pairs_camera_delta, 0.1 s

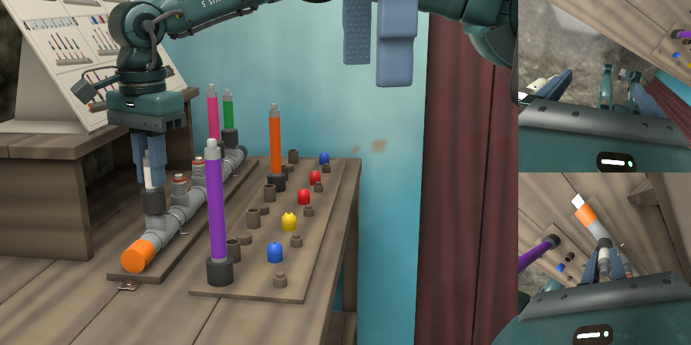R -154 4 825, 4 95 30, -79 -15 59, 19. L 79 -81 401, 4 96 29, -2 -29 96, 110. Base. Camera 365, -4 -96 -29

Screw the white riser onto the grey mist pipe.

R: position x=+0 y=+2 z=+1 rotation rx=-0.6 ry=-15.4 rz=-4.7 grip=+15 | L: position x=+0 y=+0 z=+0 | base forward=+0 left=+0 turn_left=+0.0
